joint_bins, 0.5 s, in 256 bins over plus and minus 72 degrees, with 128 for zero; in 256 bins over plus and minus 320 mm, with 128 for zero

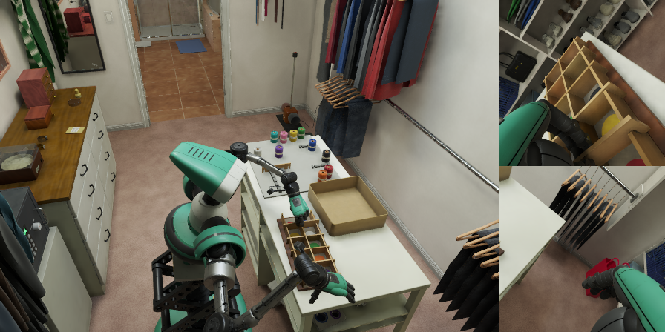R joints -61 77 117 108 97 -95 6, 377 -491 284, 0 0 -100, 100 0 0, 96, tips 15 -12 123, 21 106 124, 4 106 125, -13 107 122, -28 104 102. L joints 97 49 -84 112 99 -52 -39, 488 27 68, 24 -7 -97, 7 100 -6, 1, tips 15 -38 124, 23 -53 125, 7 -54 125, -10 -42 56, -22 -42 51. Torso joints 167. Base. Camera -29 -1062 1293, 19 78 -60, 97 -24 0

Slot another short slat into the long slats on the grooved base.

128 128 128 128 128 128 128 255 128 128 128 128 128 128 128 128 128 128 128 128 128 128 128 128 128 128 128 128 128 128 23 128 132 129 128 124 129 128 125 129 128 128 128 128 128 128 128 128 128 128
